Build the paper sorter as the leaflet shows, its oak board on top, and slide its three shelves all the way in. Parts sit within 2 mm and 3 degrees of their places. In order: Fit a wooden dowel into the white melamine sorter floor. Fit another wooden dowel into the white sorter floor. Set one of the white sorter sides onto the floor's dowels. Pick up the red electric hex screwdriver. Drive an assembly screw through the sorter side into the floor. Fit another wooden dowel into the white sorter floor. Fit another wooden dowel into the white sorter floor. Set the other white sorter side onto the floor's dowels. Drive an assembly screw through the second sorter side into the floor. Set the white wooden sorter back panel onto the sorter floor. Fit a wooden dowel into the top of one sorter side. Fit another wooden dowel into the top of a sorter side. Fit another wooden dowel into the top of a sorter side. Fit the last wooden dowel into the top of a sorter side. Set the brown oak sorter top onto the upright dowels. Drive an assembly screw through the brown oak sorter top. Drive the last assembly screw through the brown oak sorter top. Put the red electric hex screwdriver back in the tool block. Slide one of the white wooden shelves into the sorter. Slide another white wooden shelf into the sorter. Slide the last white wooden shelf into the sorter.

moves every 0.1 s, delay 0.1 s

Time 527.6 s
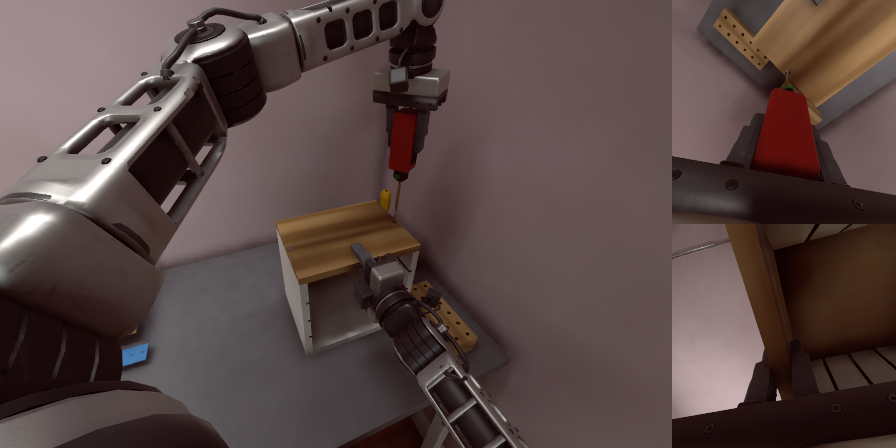C534 R512591358464500593500600500015e558591240 L535547380510599513420501560042e471511336 E539535

L501511502
L501511502
L500511502
L500511502
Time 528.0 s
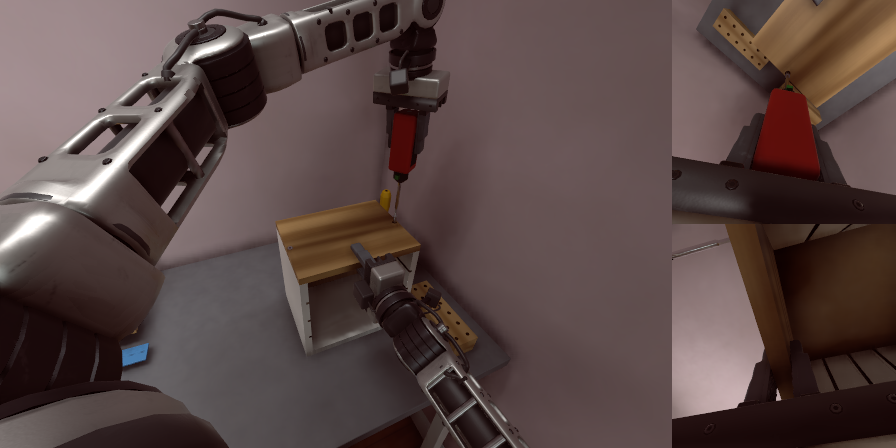C534 R512591358464500593500600500015e558591240 L535548380510599513420500559042e471512336 E539535

L500511502
L501511502
L501511502
L501511502
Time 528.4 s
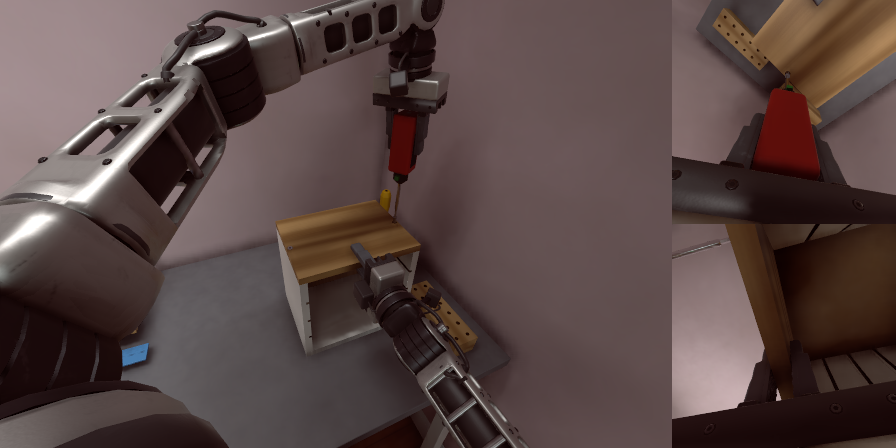C534 R512591358464500593500600500015e558591240 L535548380510599513419501559042e471512336 E539535

L500511502
L500511502
L500511502
L501511502
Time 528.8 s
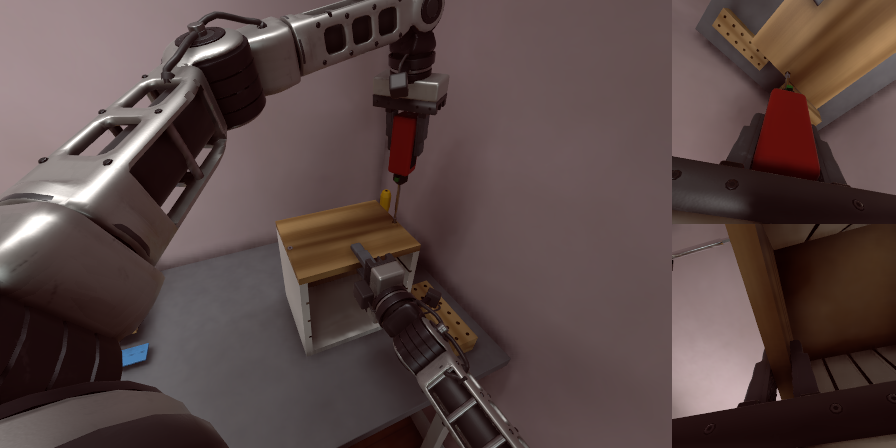C534 R512591358464500593500600500015e558591240 L535549380510599513419501559042e470512336 E539535

hold
L501511502
hold
L500511502
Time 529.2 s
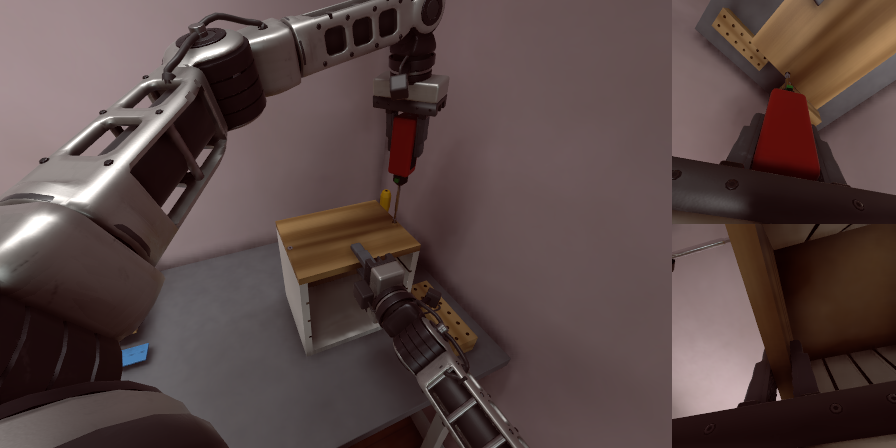C534 R512591358464500593500600500015e558591240 L535550380510599513419500559042e471512336 E539535

hold
L500511502
hold
L501511502
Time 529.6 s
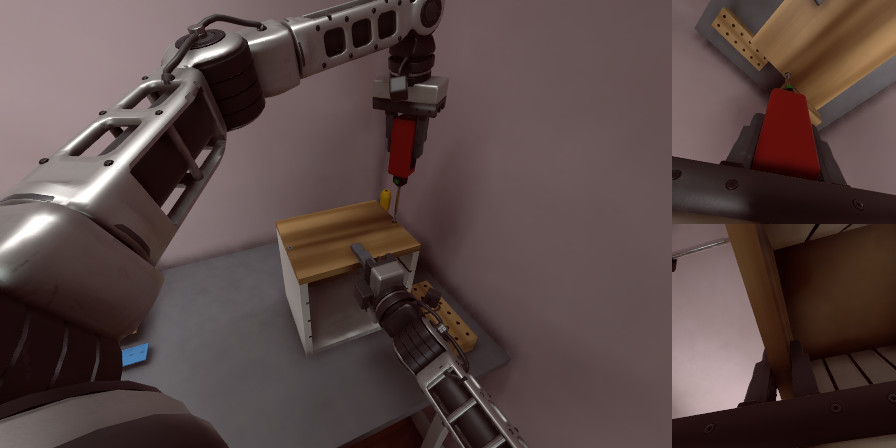C534 R512591358464500593500600500015e558591240 L535550380510599513419501559042e470513337 E539535

hold
L501511502
hold
L500511502
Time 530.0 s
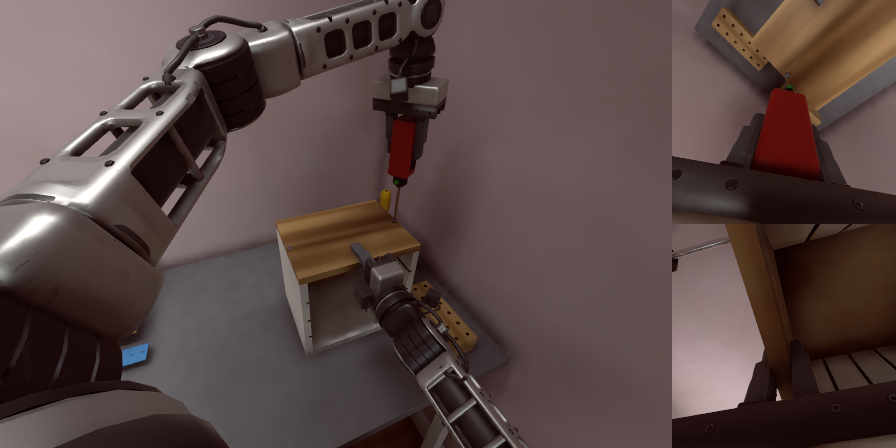C534 R512591358464500593500600500015e558591240 L535551380510599513419500558042e470513337 E539535

L500511502
hold
L501511502
L501511502
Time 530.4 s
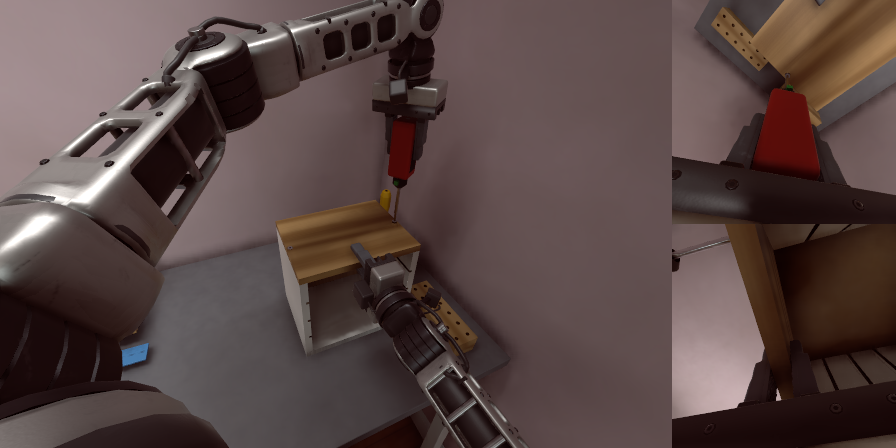C534 R512591358464500593500600500015e558591240 L535551380510599513419501558042e470513337 E539535

L501511502
L501511502
L501511502
L500511502
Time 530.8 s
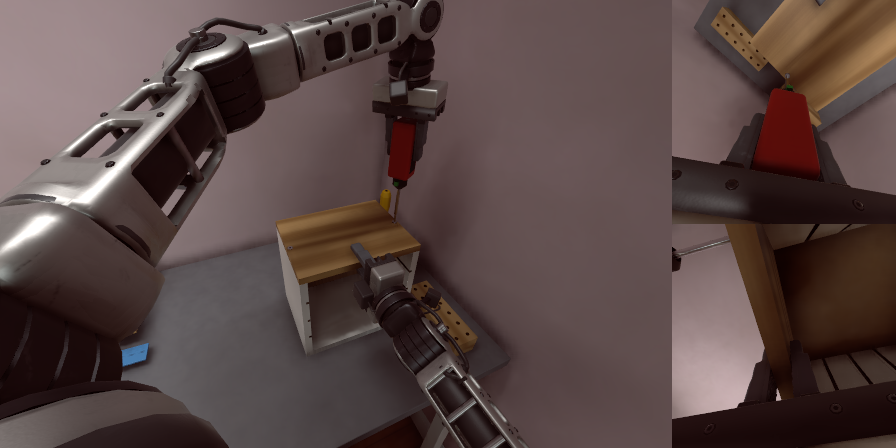C534 R512591358464500593500600500015e558591240 L535551380510599513419501558042e470513337 E539535

L500511502
hold
L501511502
L501511502
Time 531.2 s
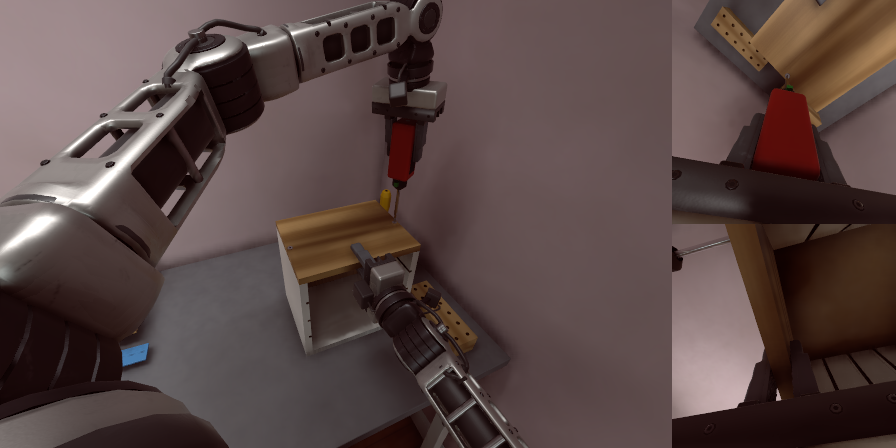C534 R512591358464500593500600500015e558591240 L535552380510599513418501558042e470514337 E539535

L501511502
L501512501
hold
hold
